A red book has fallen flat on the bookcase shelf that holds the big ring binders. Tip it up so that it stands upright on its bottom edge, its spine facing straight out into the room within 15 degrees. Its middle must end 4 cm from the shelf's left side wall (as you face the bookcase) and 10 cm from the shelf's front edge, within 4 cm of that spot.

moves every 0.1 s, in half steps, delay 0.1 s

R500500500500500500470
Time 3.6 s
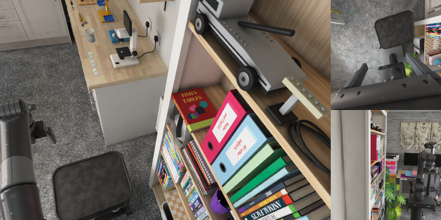C551 R397710356501600500593499538110e437661264

R521486503501500496500
R552466508506500487500
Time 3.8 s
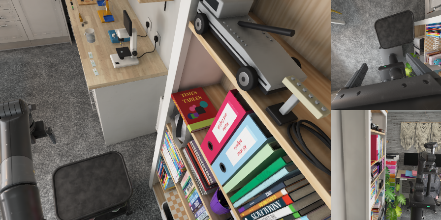C551 R398709356502600500593498538110e437661264

R587448515509500480500
R608438518510500474500
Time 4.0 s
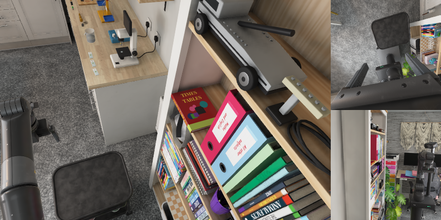C551 R406704357508600504592491538098e438661263

R622432520512500470500
R624432518512500470500
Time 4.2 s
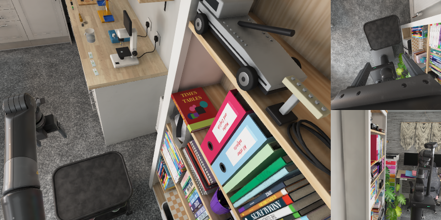C551 R418697359518598507591480537080e439661262

R628436519512500470500
R630440519514500470500
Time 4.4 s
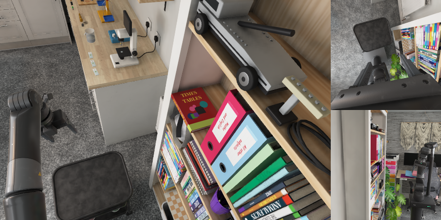C551 R431690361528595511588470536080e440661261

R632444519514500470500
R634446516512500470500
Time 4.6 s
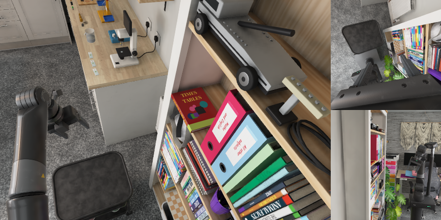C551 R444685362537591516585460534080e441661259

R634450518511500468500
R634452516513500468500
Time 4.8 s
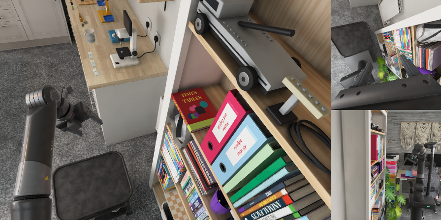C551 R458679364547586519580450533080e441661258

R636456516514500470500
R638458516514500470500
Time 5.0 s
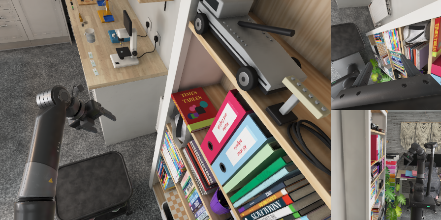C551 R471675365555580522574440530080e442661257

R640462516514500470500
R638466516514500470500
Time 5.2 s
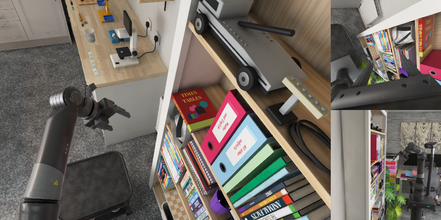C551 R485671367563573526568432528080e442661257

R640470514514500470500
R640474514514500470500
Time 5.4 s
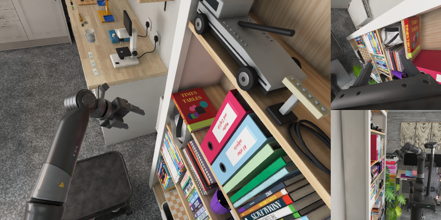C551 R500668368570565528560424524080e443661257

R625480512512500472500
R600486509509500476500
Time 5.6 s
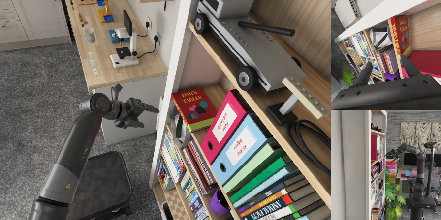C551 R510666369575559530555419522080e443661257

R566490506506500485500
R535496505505498491500
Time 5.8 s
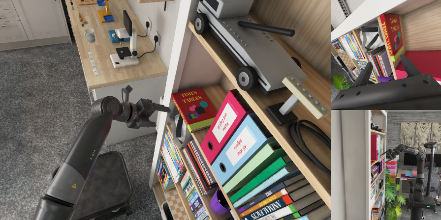C551 R519665370579553532549415520080e444661258

R513498504
hold
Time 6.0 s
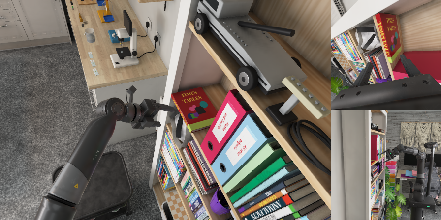C551 R522664370580550533546413519080e444661259

R500500502
hold
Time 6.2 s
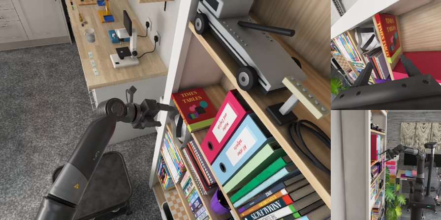C551 R522664370580550533546413519080e444661259

hold
R507506509
R522514525
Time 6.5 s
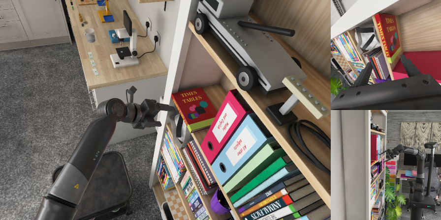C551 R522664370580550533546413519080e444661259

R541528544
R557536556
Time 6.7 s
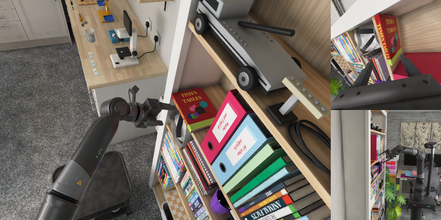C551 R526667375580550533546414519080e444661264

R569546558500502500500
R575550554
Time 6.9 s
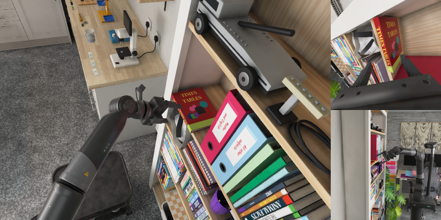C551 R533672381580550532547414519080e445662272

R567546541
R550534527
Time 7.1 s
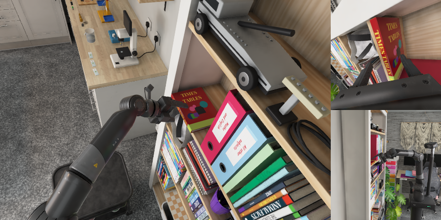C551 R541677386580551532547414519080e447663279

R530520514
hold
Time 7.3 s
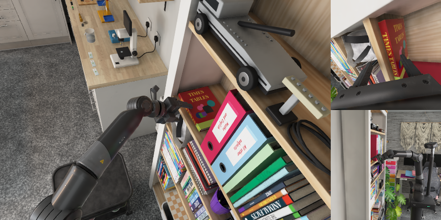C551 R544679387580550532547414519080e448664282

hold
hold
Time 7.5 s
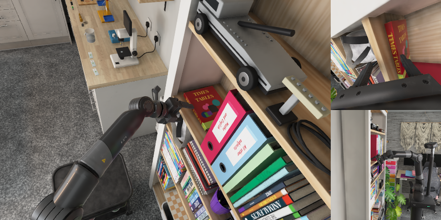C551 R544680387580550532547414519080e448664282

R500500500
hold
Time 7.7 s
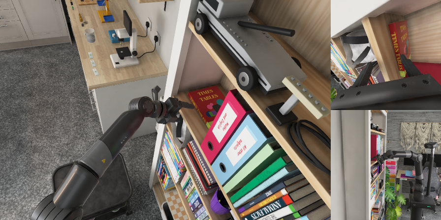C551 R544680387580550532547414519080e448664282

R496494499
R487480494
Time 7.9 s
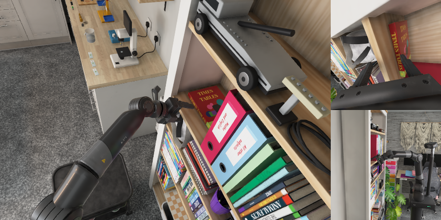C551 R544679387580550532547414519080e448664282

R480460489500500498470
R482440487
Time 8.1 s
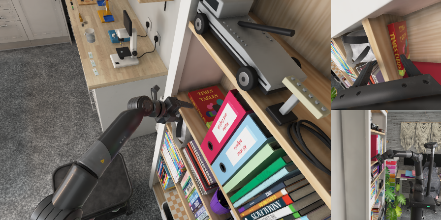C551 R542676386580550532546413519080e447664280

R499428490500498500500
R526430500
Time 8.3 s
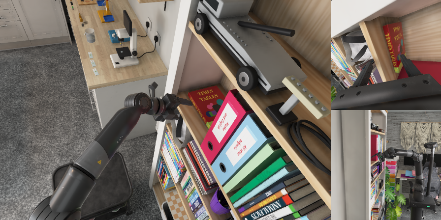C551 R541669385580550533546413519073e447664280

R554444510
R572464520
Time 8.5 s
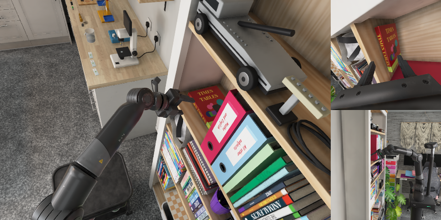C551 R545664385580550533546414519060e448664282

R578480523
R581496528500498498500
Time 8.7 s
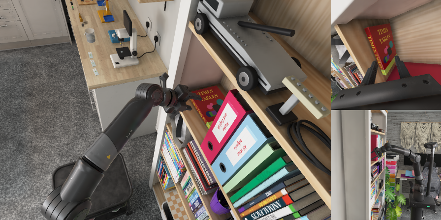C551 R552660387580551533547414519050e452666288

R581504530
R581512530
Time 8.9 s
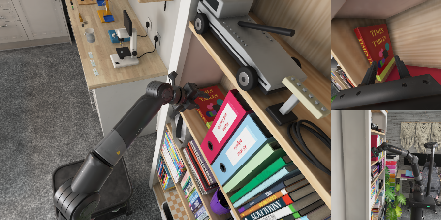C551 R563661391580550533546414520050e460671298

R571514530
R556512522502498498500
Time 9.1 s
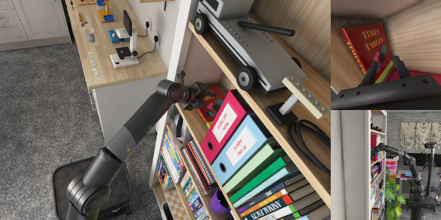C551 R570662394580550533546414520050e466675304

R535508515
R517502506
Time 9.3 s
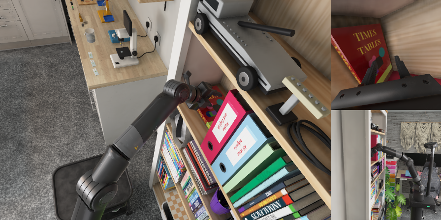C551 R574663395580550534546413520050e468676306

R505500503500500500500
R500498500
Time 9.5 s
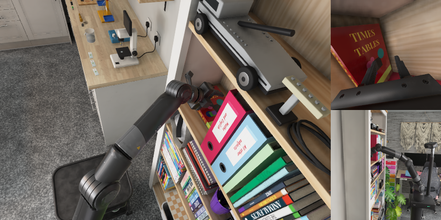C551 R575663396580550534545413520050e469678307

hold
hold
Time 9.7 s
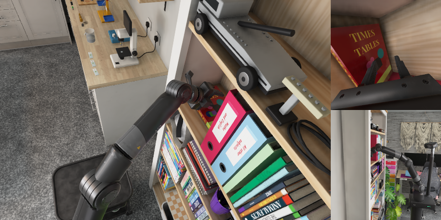C551 R575663396580550534546413520050e470678307

R500502500
R500506500
R500510500
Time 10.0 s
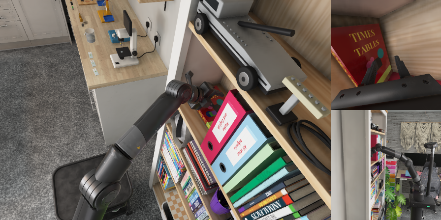C551 R575663396580550534546413520050e469678307

R500512500
R500510500
